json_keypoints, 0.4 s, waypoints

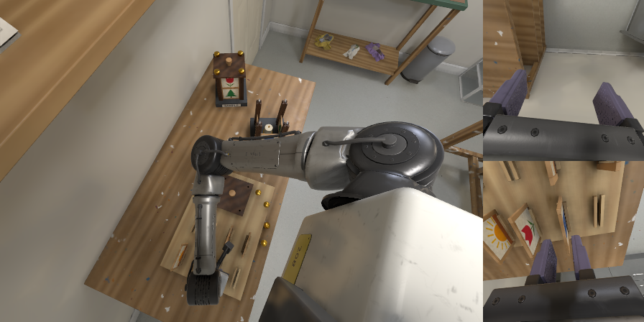R 214 94 138, 1 0 -100, -99 -13 -1, 24. L 279 518 287, 0 0 -100, 0 100 0, 94. Base. Head -62 68. Camera 186 -50 861, 17 -32 -93, -89 -46 0
{"right": {"points": [212.7, 94.5, 258.1, 235.6, 96.9, 138.2, 191.7, 91.3, 137.9]}, "left": {"points": [279.0, 518.3, 407.3, 279.0, 575.3, 287.3, 279.0, 461.3, 287.3]}, "base": [0.0, 0.0, 0.000], "head": [-1.088, 1.195]}

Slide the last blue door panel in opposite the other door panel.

{"right": {"points": [212.9, 94.1, 243.3, 235.8, 96.6, 123.5, 191.8, 91.0, 123.2]}, "left": {"points": [279.0, 518.4, 407.3, 279.0, 575.4, 287.3, 279.0, 461.4, 287.3]}, "base": [-0.1, -0.1, 0.000]}
